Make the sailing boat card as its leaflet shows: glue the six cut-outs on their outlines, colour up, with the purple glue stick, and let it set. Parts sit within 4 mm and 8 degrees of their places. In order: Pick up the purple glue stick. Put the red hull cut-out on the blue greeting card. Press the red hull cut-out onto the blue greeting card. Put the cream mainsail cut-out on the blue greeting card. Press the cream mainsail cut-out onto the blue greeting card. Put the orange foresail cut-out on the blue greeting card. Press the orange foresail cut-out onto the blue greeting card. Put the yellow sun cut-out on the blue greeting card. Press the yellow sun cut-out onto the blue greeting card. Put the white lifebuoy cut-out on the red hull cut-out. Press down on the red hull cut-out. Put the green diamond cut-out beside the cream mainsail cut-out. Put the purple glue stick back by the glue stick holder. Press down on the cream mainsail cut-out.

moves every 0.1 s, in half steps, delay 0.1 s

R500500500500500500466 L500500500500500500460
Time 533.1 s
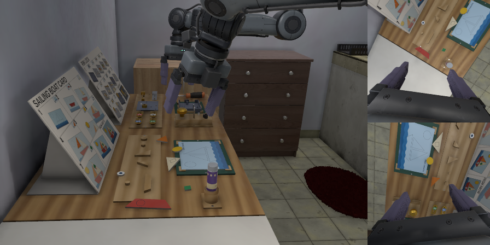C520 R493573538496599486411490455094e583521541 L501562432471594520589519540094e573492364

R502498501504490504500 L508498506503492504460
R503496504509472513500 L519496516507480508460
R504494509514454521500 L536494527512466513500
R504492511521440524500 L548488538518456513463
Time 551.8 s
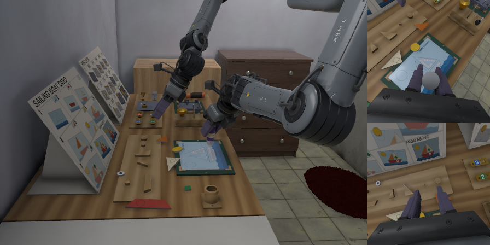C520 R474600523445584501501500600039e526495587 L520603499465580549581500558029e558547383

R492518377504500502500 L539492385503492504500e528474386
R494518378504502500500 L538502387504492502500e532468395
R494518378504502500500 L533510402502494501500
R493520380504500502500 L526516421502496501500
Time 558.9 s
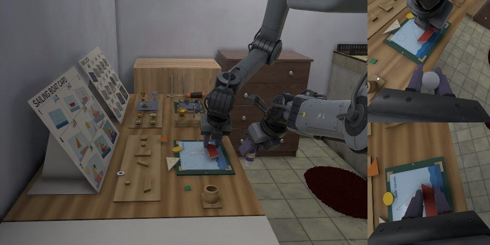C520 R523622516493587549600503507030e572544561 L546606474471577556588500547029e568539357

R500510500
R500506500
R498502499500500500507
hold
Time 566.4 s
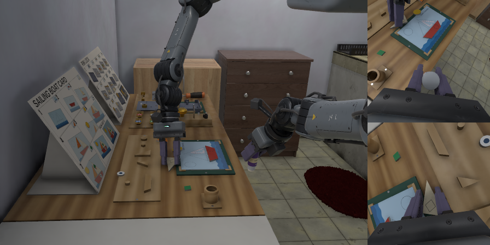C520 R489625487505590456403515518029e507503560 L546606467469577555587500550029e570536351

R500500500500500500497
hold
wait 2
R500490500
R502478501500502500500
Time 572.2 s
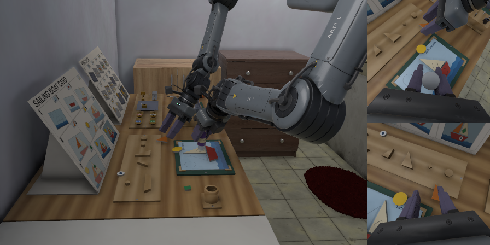C520 R480619533448581474442489581043e534500591 L509610505468581550584499555029e551546394

R491512509 L491528509
L497516501
L499506497
hold
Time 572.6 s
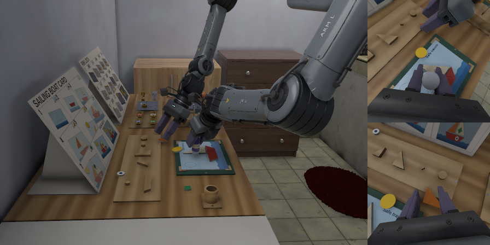C520 R478621535448581474441489580043e534500590 L507615507468581550584499555029e550546397

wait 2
L504502497
L516502499
L531502500
L538502501
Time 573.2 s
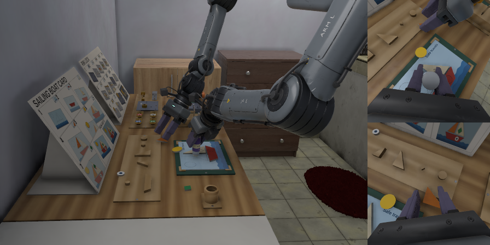C520 R478621535448581474442489580043e533500590 L510615507468580550584500555029e551546396

L537502498
L526500479
L508500462
L484500479
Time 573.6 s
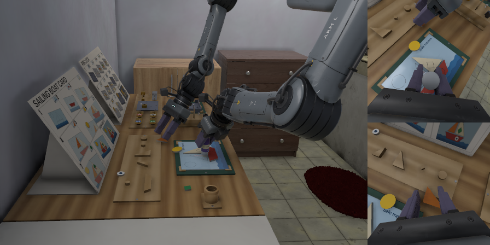C520 R478621536448581474442489580043e534500590 L515615504468581550584500555029e553546391

L466498510
L473488518e495500520
L488480505
L491486487
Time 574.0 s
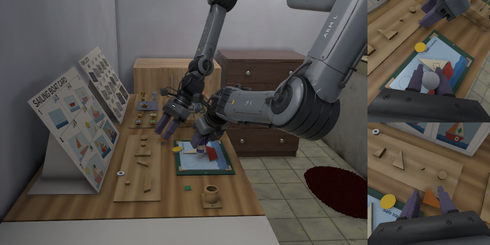C520 R478621536448581474442488580043e534500590 L510613505468581550584499555029e552546393

L482494473
L472498466
L470504461
L475508465
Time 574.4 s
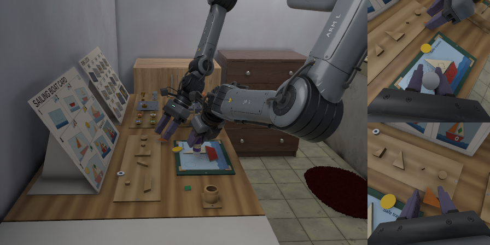C520 R478621535448581474442489580043e534500590 L505612497468581550584500555029e551545387

L481512475
L492512489
L497512496
L493506492
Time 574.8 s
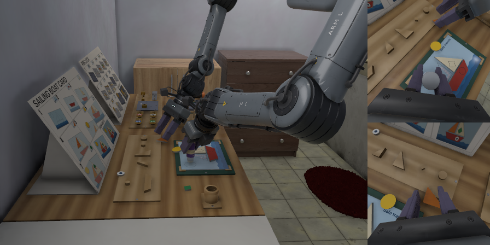C520 R478621535448581474442489580043e534500590 L503615494468581550584500555029e550544386

L486502484
L491502478
L505502476
L519500485
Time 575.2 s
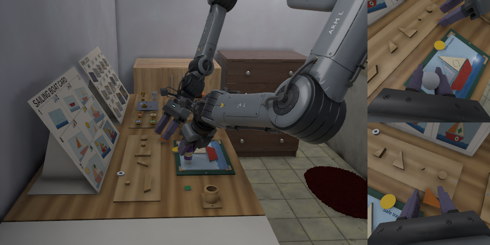C520 R478621535448581474442489580043e533500590 L501615490468580550584499555029e550544382

L525500499
L520500514
L509500522e506508519
L496500521
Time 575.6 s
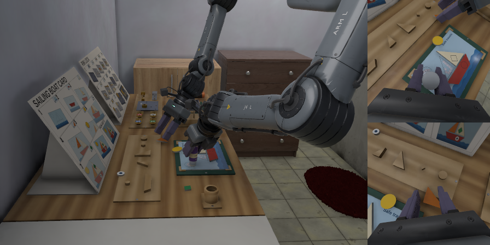C520 R478621535448581474442489580043e534500590 L505615491468581550584500555029e552545383

L490498515
L492488507
L496480503
L498486499
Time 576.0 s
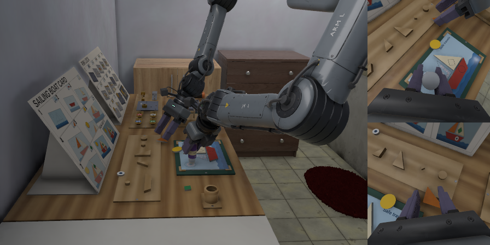C520 R478621535448581474442489580043e534500590 L504613494468581550584500555029e551545385

L500494500
hold
hold
hold
hold
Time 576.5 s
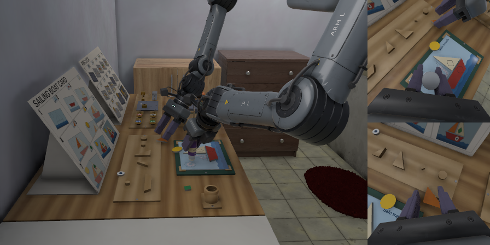C520 R478621535448581474442489580043e534500590 L504612494468581550584500555029e551544384

R500504500
R500508500
R500510500
R499510502
R499510502
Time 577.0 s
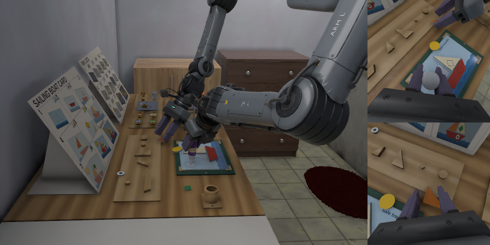C520 R478623535448581474442489580043e533502589 L504612494468581550584500555029e551544384

R500510500
hold
hold
R500500500500500500497
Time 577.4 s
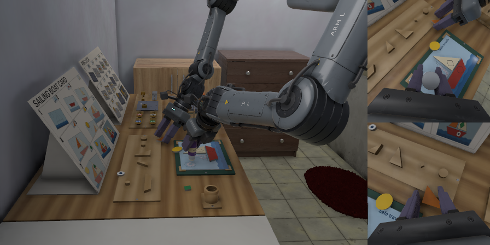C520 R478624535448581474442489580043e533503588 L504612494468581550584500555029e551544384

hold
hold
hold
R500500500500500500497
hold
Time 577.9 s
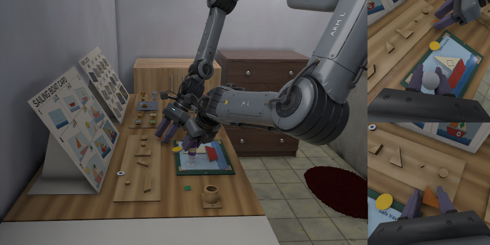C520 R478625535448581474442489580037e533503588 L504612494468581550584500555029e551544384

R500500500500500500497
hold
R500500500500500500497
hold
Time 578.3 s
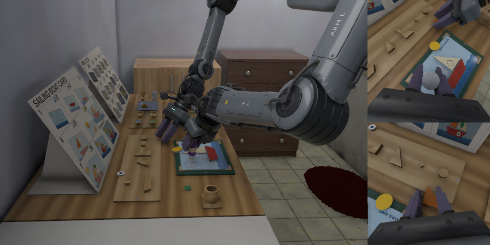C520 R478625535448581474442489580033e533503588 L504612494468581550584500555029e551544384

hold
R500500500500500500497
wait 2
R500490500 L511484496
R504478497498498499500 L524468492
R514470485499488497500 L547462487501504503500
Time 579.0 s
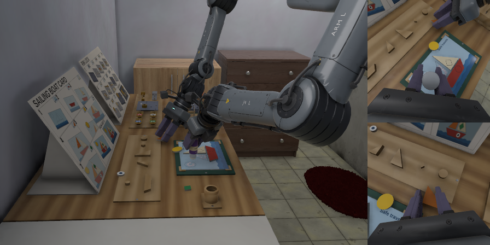C520 R479621535449581472440489579033e534501590 L508607492468580550584500555029e552544382

R530468470502474496500 L566464484501506503500
R542474456504458493500 L582470478502508501500e533498452
R551480452504444491500e500480509 L590480476504510502500
R553484448504438491500 L596492474504510502500
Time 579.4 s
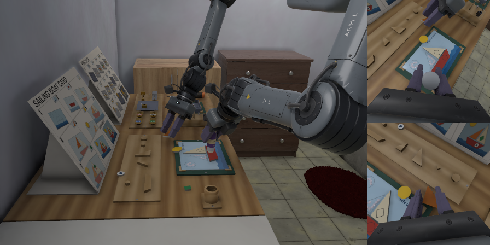C520 R488616525465585459416491553033e534496592 L526601487470579554587500549029e558544371

R554490451506438492500 L595500476504510502500
R550494453508438493500 L582510478504508502500
R551498456508438493500 L565516481502506501500
R550500458508438493500 L544518488
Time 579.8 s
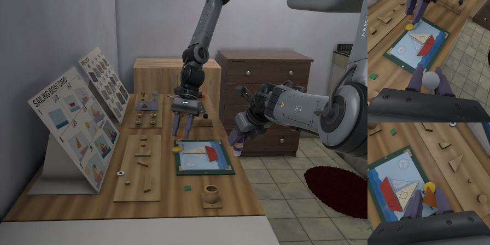C520 R498615516488588454401494514033e528493589 L542603483472578557590500544029e564542364

R550504458510438494500 L526518493
R548506457511438496500 L513512497
R550508458510438498500e442500442
R546512462510446498500
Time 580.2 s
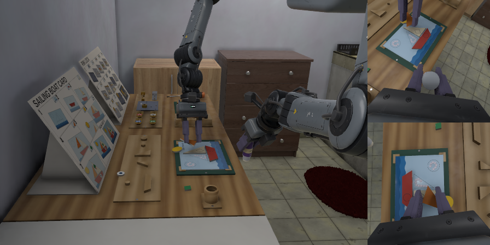C520 R510616506511591461406497466033e516494579 L545606482472578557590500544029e566542363

R538516468507458499500
R531518473504474500500
R523518480503488499500
R512512490
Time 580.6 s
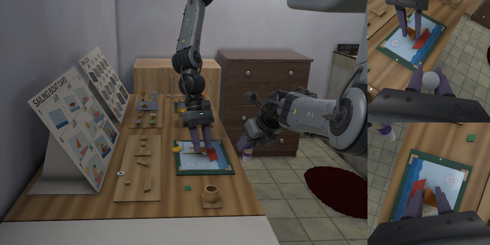C520 R517620500520593468416499446033e510497570 L545606482472578557590500544029e566542363

R504502497500498500500
hold
hold
R498508499501502498500
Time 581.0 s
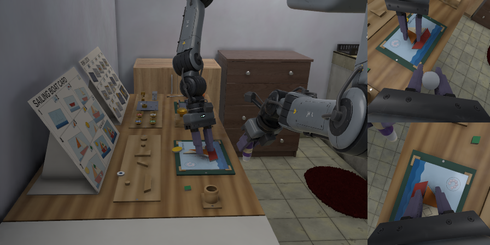C520 R517620500520593468416499445033e510497569 L545606482472578557590500544029e566542363

R498514499502502496500
R499512497
R500510500
hold
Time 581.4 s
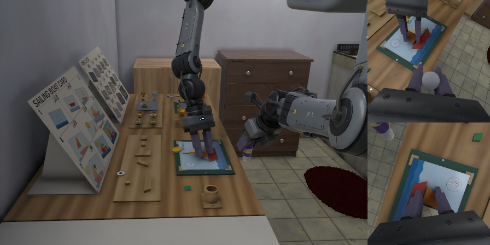C520 R517623500521593469416501446033e509499567 L545606482472578557590500544029e566542363

R500502500500500500507
hold
hold
hold
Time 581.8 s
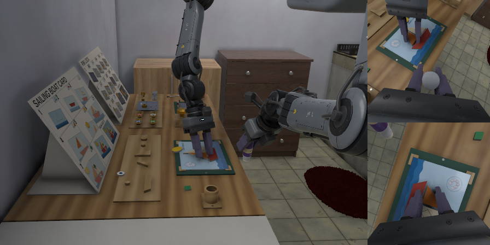C520 R517623500521593469416501446034e509499567 L545606482472578557590500544029e566542363

hold
hold
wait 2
R502496501
R496492498
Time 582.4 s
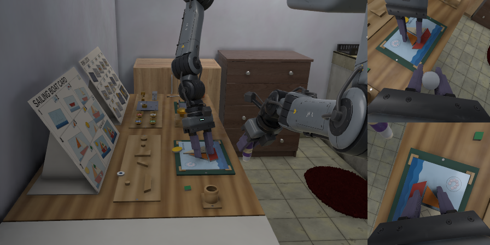C520 R517623500521593469416501446040e509499567 L545606482472578557590500544029e566542363

R472492488
R453498479
R464504482
R490508493
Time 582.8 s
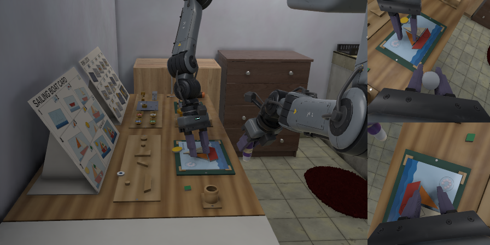C520 R510622497521593468416501446040e507498564 L545606482472578557590500544029e566542363

R502510501
R502508501
R500506500
hold
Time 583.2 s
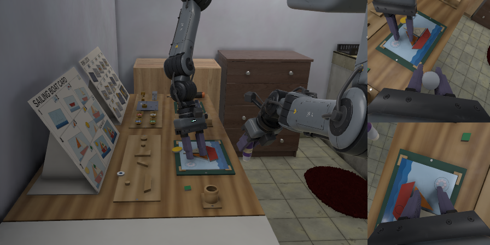C520 R510623497522592469416501446040e507499563 L545606482472578557590500544029e566542363

hold
R500494500
R499484502499502502505
R491476509498514499500
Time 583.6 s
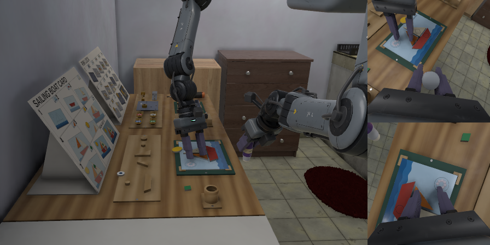C520 R510621497521592468416501446040e507498564 L545606482472578557590500544029e566542363

R483476516500530496500
R476480521500546496500
R473486522498556495500
R473492522497562492500
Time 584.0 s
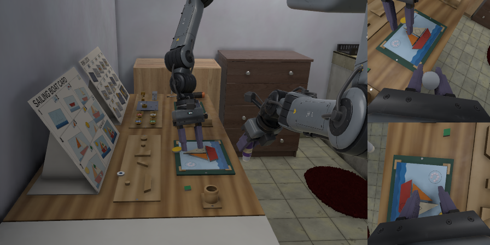C520 R504617502512591461402505482045e513496574 L545606482472578557590500544029e566542363

R473496522496564494500
R473498522496562496500
R474500525496562494500e533502532
R471504523496562496500e530504526
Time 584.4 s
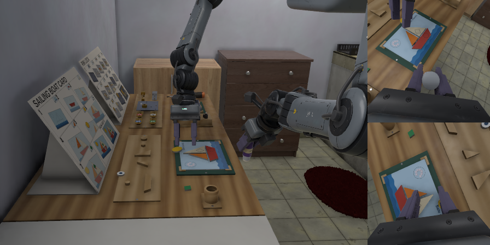C520 R499616506498590457403509524045e521497582 L545606482472578557590500544029e566542363

R471506523495560497500
R475510523495554497500
R478512522495544497500
R480514517496530498500
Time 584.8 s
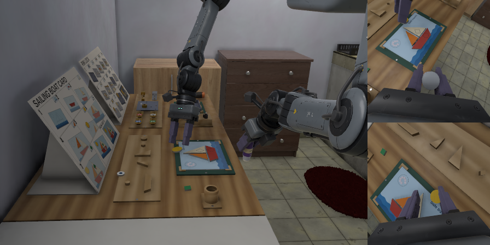C520 R493619512481589458423514563045e527500586 L545606482472578557590500544029e566542363

R487516513498516499500
R492512507499508502500
hold
hold
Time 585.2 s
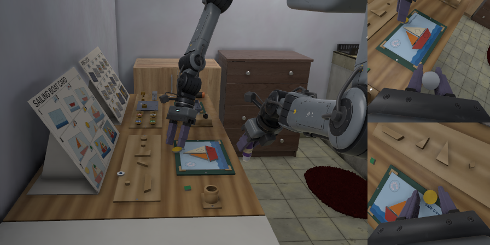C520 R491621513479588458427514567045e528501586 L545606482472578557590500544029e566542363

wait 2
R501504498500498500500
R501510498
R501512498
R500512500
